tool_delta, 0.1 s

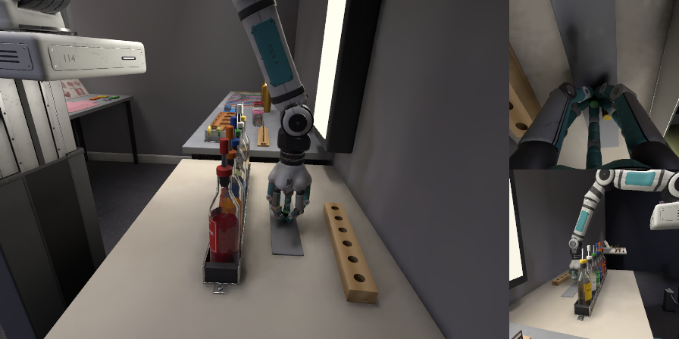R 98 379 600, 0 100 0, -44 0 90, 14, tips 0 -15 146, 14 -5 147, 9 12 146, -9 12 146, -14 -5 146. Base. Camera 401, 2 39 92, 100 -4 0

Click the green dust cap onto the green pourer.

R500500500500500500487t500509495i485505492m492489493r509488492l514505492 B500500500
